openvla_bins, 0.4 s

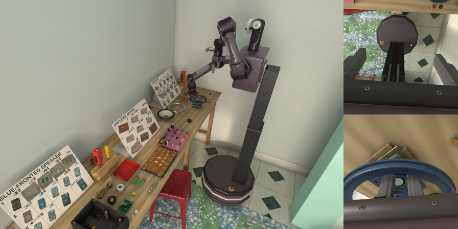R 228 -125 2145, 18 73 65, -51 -50 70, 18. L 355 -368 1709, -3 83 56, 48 -49 73, 110. Base. Camera 1964, 3 -82 -57

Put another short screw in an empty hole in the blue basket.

131 113 120 128 128 128 41 128 128 128 128 128 128 255 128 128 128
